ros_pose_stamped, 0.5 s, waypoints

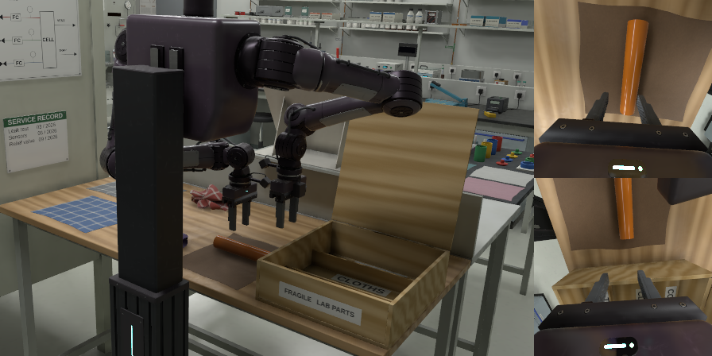R 252 -150 1007, 0 0 -100, 100 0 0, 52. L 285 37 941, 0 -1 -100, -100 0 0, 52. Base. Camera -982 -932 1544, 79 55 -28, 58 -81 4
right_pose: {position: {x: 0.2522, y: -0.1503, z: 1.0066}, orientation: {x: -0.708, y: -0.707, z: 0.001, w: 0.002}}
right_gripper: {position: 0.0517}
left_pose: {position: {x: 0.2851, y: 0.0368, z: 0.9407}, orientation: {x: 0.707, y: -0.707, z: 0.002, w: 0.003}}
left_gripper: {position: 0.0515}
base: {forward: 0.0000, left: 0.0000, turn_left: 0.000}

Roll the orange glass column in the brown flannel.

right_pose: {position: {x: 0.2558, y: -0.1476, z: 1.0051}, orientation: {x: -0.708, y: -0.707, z: 0.001, w: 0.002}}
right_gripper: {position: 0.0487}
left_pose: {position: {x: 0.2931, y: 0.0406, z: 0.9451}, orientation: {x: 0.708, y: -0.707, z: 0.002, w: 0.003}}
left_gripper: {position: 0.0480}
base: {forward: -0.0001, left: 0.0002, turn_left: 0.000}
